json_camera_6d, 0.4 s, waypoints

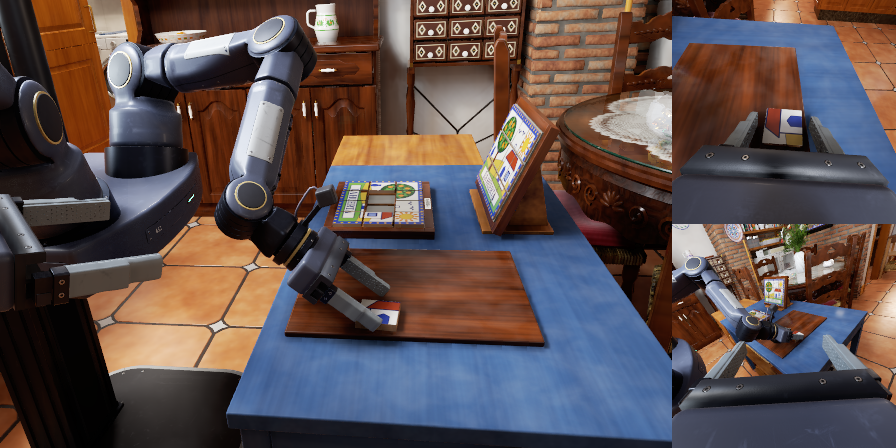R -195 11 465, 73 -9 68, 64 41 -64, 110. L 55 110 719, 81 59 8, -21 42 -88, 74. Base. Camera 435, -5 -91 -41
{"right": {"position": [-0.195, 0.011, 0.465], "rotation": [0.220, -0.907, -0.360, 0.645, 0.412, -0.644], "gripper": 0.110}, "left": {"position": [0.055, 0.110, 0.719], "rotation": [0.551, -0.695, -0.461, -0.214, 0.417, -0.884], "gripper": 0.074}, "base": [0.000, 0.000, 0.000]}

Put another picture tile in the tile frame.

{"right": {"position": [-0.195, 0.011, 0.464], "rotation": [0.219, -0.907, -0.359, 0.645, 0.411, -0.645], "gripper": 0.110}, "left": {"position": [0.055, 0.110, 0.719], "rotation": [0.551, -0.696, -0.460, -0.214, 0.416, -0.884], "gripper": 0.046}, "base": [0.000, 0.000, 0.000]}
